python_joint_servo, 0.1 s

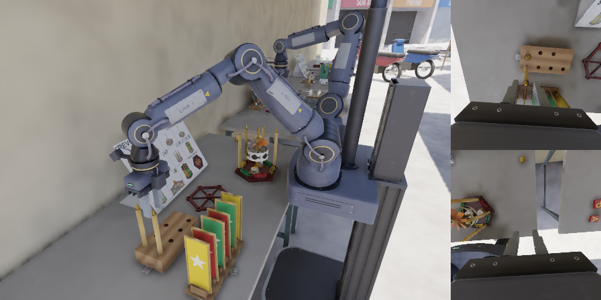R joints 14 -4 2 106 -21 75 -7, 340 -350 1148, 0 -1 -100, 0 -100 1, 28. L joints 11 39 -53 69 19 68 -58, 425 577 1030, 0 1 -100, -2 -100 -1, 32. Torso joints 584. Base. Camera 8 988 1460, 40 -81 -43, -90 -43 -2
right.servo_j([0.238, -0.064, 0.031, 1.843, -0.358, 1.301, -0.122])
right.gripper.move(0.028)
left.servo_j([0.197, 0.674, -0.923, 1.210, 0.331, 1.189, -1.015])
left.gripper.move(0.032)
torso.move(0.584)
base.move(0.000, 0.000, 0.000)

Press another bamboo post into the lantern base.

left.servo_j([0.229, 0.713, -0.892, 1.244, 0.352, 1.116, -1.030])
